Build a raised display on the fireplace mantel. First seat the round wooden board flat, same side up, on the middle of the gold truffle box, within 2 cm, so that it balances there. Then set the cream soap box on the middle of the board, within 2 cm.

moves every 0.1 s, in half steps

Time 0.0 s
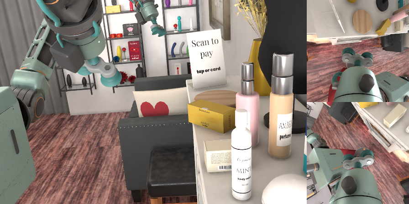C520 R478529372503579562582533453040e410511309 L504536517534583457460471413040e421515543

hold
L504504496504504496500
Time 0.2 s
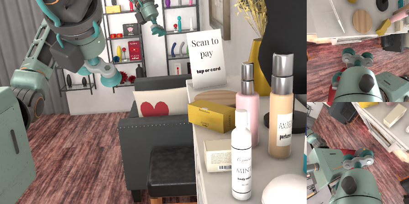C520 R478529372503579562582533453040e410511309 L504536517534584457459472413040e421515543

L511510489511510491500e492494497
L518516480522516484500
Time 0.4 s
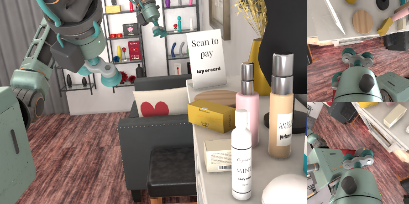C520 R478529372503579561582533453040e410511309 L506537515535585460454479414040e420514543

L525522473533522480500
L530526467539526478500
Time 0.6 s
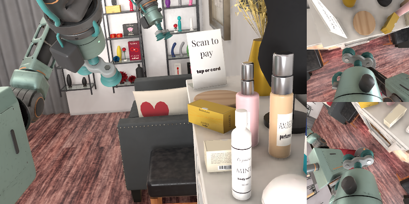C520 R478529372503579561582533453040e410511309 L509540512539586468445494417040e420514542

L532528465541528478500
L534530464544528481500
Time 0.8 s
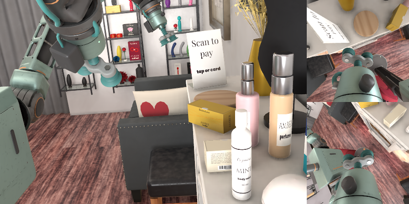C520 R478529372503579562582533453040e410511309 L512543508543588478437512423040e422512539

L536530466546528483500e524484466
L536532464546528487500e529482459
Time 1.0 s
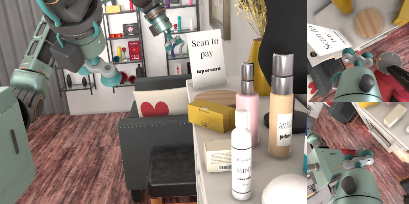C520 R478529372503579561582533453040e410511309 L516547504546588489430529434040e424510535

L539534462545528491500
L539536460542532499500
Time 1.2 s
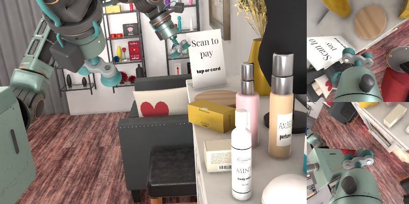C520 R478529372503579561582533453040e410511309 L521551500548588499425540448040e428507529

L541536458539536508500
L543536459532538518500
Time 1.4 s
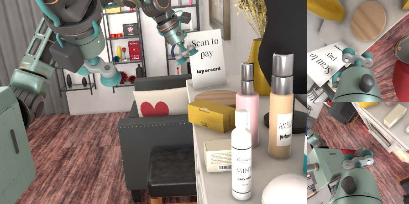C520 R478529372503579561582533453040e410511309 L525555495544590506416543465040e433505521

L541538460524542523500
L539538462517544528500
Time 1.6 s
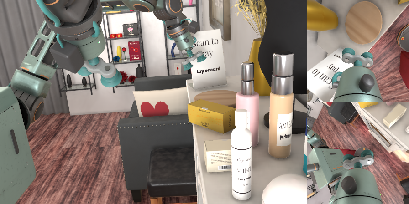C520 R478529371503579562582533453040e410511309 L530559491536593507408536483040e440505512

L536534466513544532500
L536534466509546531500
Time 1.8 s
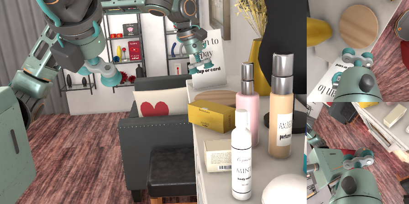C520 R478529372503579561582533453040e410511309 L534563487525597506403525501040e447507501

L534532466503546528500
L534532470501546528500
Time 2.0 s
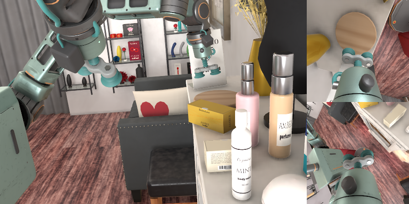C520 R478529371503579562582533453040e410511309 L538566483515599503403514518040e454511492

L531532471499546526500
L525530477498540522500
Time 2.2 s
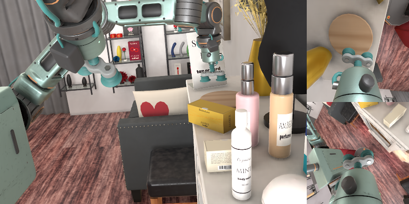C520 R478529371503579562582533453040e410511309 L541570480506600501406505535040e460517483

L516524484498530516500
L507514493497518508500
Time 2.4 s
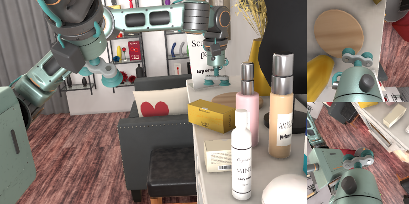C520 R478529371503579562582533453040e410511309 L543572478500600501410500544040e464521479

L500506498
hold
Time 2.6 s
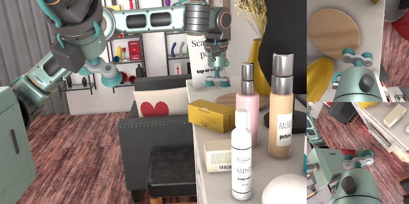C520 R478529372503579562582533453040e410511309 L543572478500600500411500545040e464522479

hold
L502500498500500500460
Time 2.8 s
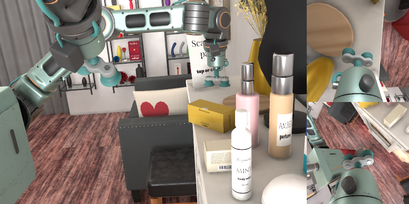C520 R478529372503579562582533453040e410511309 L543572478500600500411500545040e464522479

L509500491500506500500
L518502482500514500500
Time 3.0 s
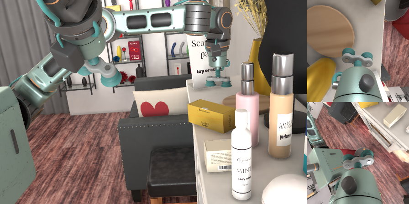C520 R478529372503579562582533453040e410511309 L544572477500600500412500548040e465523478

L527504471500524500500
L534506464500534500500
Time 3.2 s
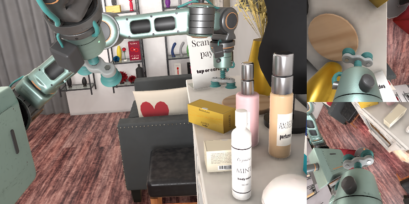C520 R478529372503579562582533453040e410511309 L547573474500600500418500557000e467526475

L537510460500540500500
L535514462500542500500
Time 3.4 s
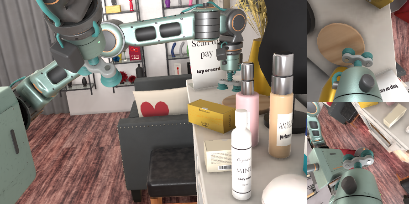C520 R478529371503579562582533453040e410511309 L551574469500600500428500569000e470531472

L527522471500538500500
L518530480498528500500
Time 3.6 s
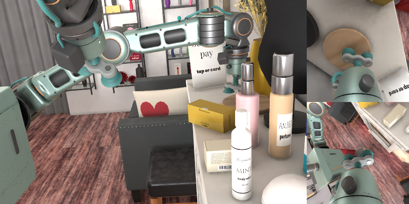C520 R478529371503579562582533453040e410511309 L554577466499600501438499579000e473536471

L509530491498516498500
L504526498
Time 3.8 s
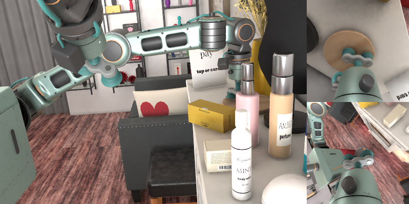C520 R478529372503579562582533453040e410511309 L555580465500600500442500581000e473538471

L500518500500502500500
L498514500
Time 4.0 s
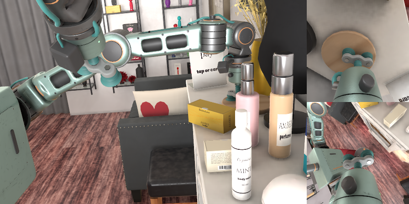C520 R478529372503579562582533453040e410511309 L555582465500600500442500582000e474538471

L500508500
hold
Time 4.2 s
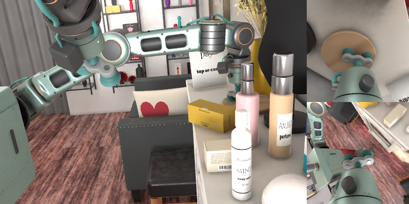C520 R477529371503579562582533454040e410511309 L555582465501600500442500582000e473538471

hold
L498486498500502502500
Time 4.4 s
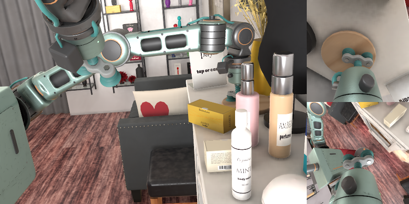C520 R478529371503579562582533454040e410511309 L555582465500600500442500582000e473538471

L496466496500508502500
L489450491500522500500
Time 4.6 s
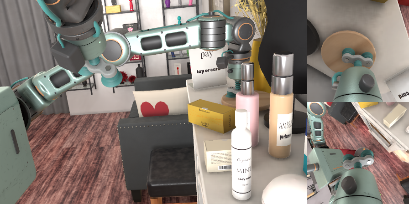C520 R478529372503579562582533453040e410511309 L554577465500600500446500584000e473537471

L480444484500538498500
L474448481500548500500
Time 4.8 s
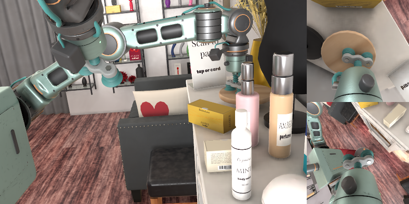C520 R478529371503579562582533454040e410511309 L552571463500600500461500592000e471533470

L470456478498552500500
L470466477498552500500
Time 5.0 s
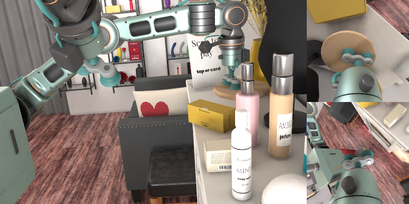C520 R478529371503579562582533454040e410511309 L548567460500600500480500598000e467528470

L470472477500552500500
L468480476500552500500
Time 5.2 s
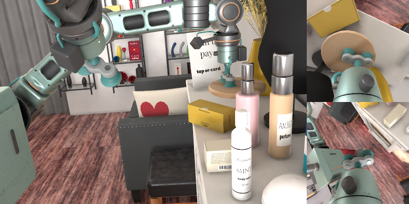C520 R478529372503579562582533454040e410511309 L545565457500600500500500600000e464523470

L465484472498552502500
L463488470498552502500
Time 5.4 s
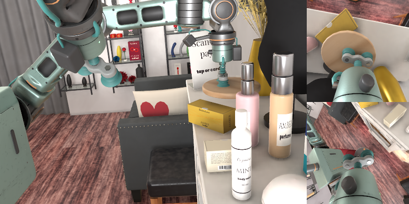C520 R478529371503579562582533454040e410511309 L541563454500600500520500598000e460518470

L461492469500552500500
L459496469500550500500
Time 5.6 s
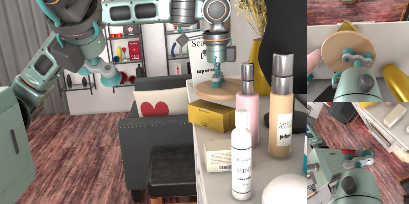C520 R478529372503579562582533454040e410511309 L537563451500600500539499592000e457515469

L457498467498546500500
L465500472498534500500
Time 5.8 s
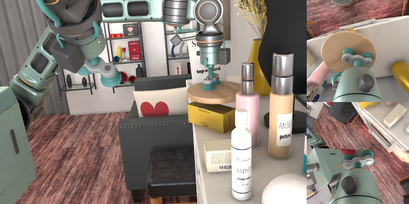C520 R478529371503579562582533454040e410511309 L532563447500600500554500584000e453511469

L472502479500522500500
L485502490500512500500
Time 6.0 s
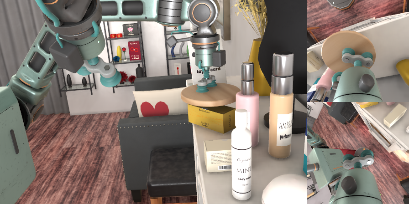C520 R478529371503579562582533454040e410511309 L530563445501600500559499581000e450509468

hold
hold
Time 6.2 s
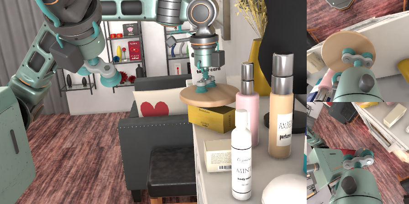C520 R478529371503579562582533454040e410511309 L530563445501600500560500580000e450508468

hold
hold
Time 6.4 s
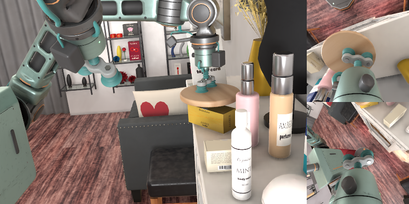C520 R478529372503579562582533453040e410511309 L530563445500600500560500580000e450508468

L502510500
L504520500
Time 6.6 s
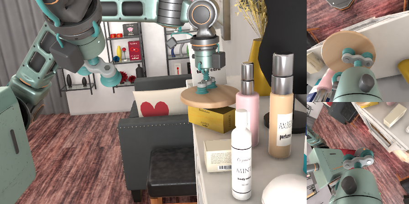C520 R478529371503579562582533454040e410511309 L530565445500600500560500580000e450509468

L504524500
L502522502
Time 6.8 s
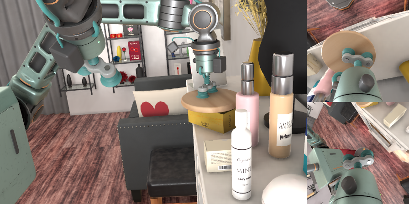C520 R478529371503579562582533453040e410511309 L530567445500600500560500580000e451509468

L500518502
L498514500
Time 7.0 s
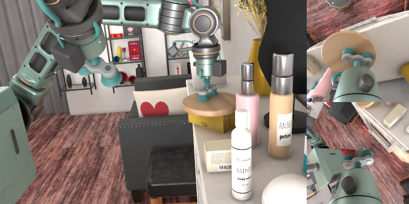C520 R478529371503579562582533453040e410511309 L530569445501600500560500580000e451510468

hold
L500504500
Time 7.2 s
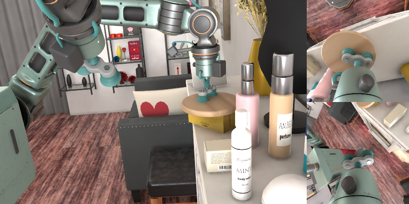C520 R478529371503579562582533454040e410511309 L530569445501600500560499580000e451509468

hold
hold
L502504500500500502530
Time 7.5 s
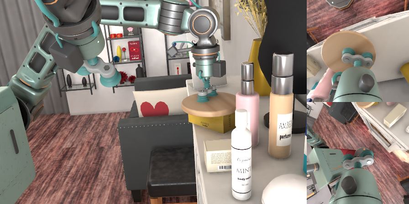C520 R478529371503579562582533454040e410511309 L530569445501600500560499580000e451510468

L502502500
hold
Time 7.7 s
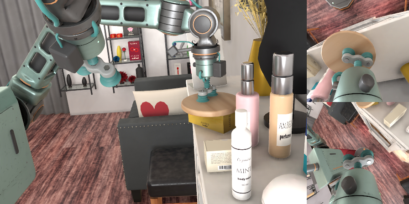C520 R478529371503579562582533453040e410511309 L530569445500600500560500580040e451510468

L500500500
L500496500
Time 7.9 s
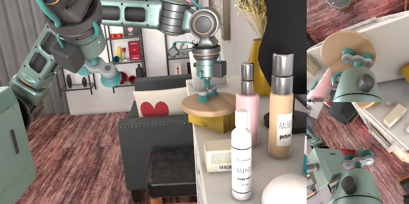C520 R478529372503579562582533453040e410511309 L530570445500600500560500580040e451510468

L500494500
L498484500
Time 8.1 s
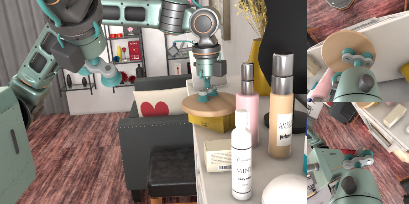C520 R478529371503579562582533453040e410511309 L530569445500600500560500580040e451510468

L497470494498504498500
L492456479493516489500
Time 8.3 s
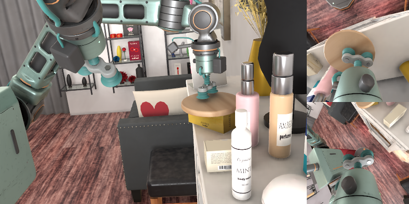C520 R478529372503579562582533453040e410511309 L530566445501600500561500579040e450509468

L486452462488528481500
L480460443485536476500
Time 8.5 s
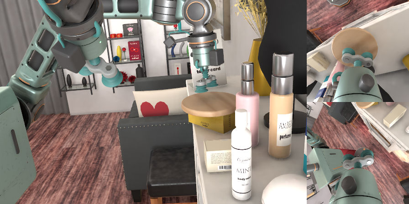C520 R478529372503579562582533454040e410511309 L529561441508600495569499573040e446506469

L478474427485540476500
L480486413487542476500
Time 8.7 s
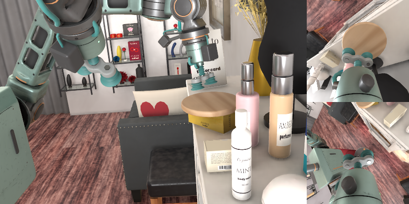C520 R478529372503579562582533454040e410511309 L526558433515598488579495562040e442503469

L484494408491544477500
L491498402498546482500
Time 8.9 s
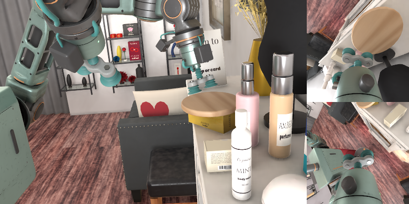C520 R478529372503579561582533453040e410511309 L525557423522596481587490548040e440502466

L497502403505544491500
L505510402510546497500
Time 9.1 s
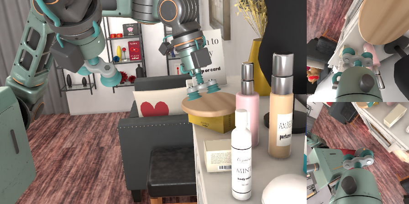C520 R478529372503579562582533453040e410511309 L524557412522595480593485532040e441504461

L513518403512546503500
L522528414513544508500
